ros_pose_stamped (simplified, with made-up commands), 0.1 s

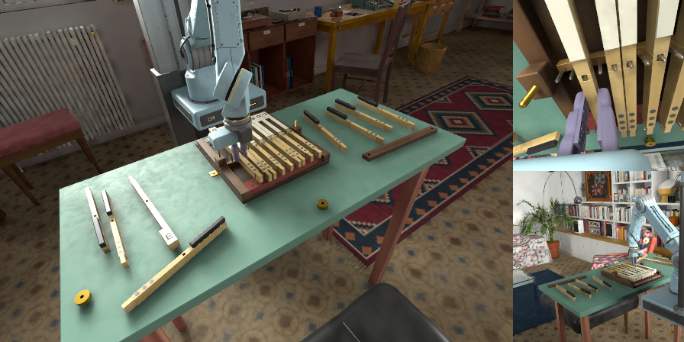R 553 -109 62, 0 0 -100, 2 100 0, 11. Base. Camera 1089 -362 479, -68 37 -63, 53 85 -8
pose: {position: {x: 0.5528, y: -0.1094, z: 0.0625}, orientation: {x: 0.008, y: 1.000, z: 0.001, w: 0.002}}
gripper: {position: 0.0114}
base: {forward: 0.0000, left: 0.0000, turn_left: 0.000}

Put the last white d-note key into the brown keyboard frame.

pose: {position: {x: 0.5530, y: -0.1093, z: 0.0575}, orientation: {x: 0.008, y: 1.000, z: -0.003, w: -0.003}}
gripper: {position: 0.0000}
base: {forward: 0.0000, left: -0.0001, turn_left: 0.000}
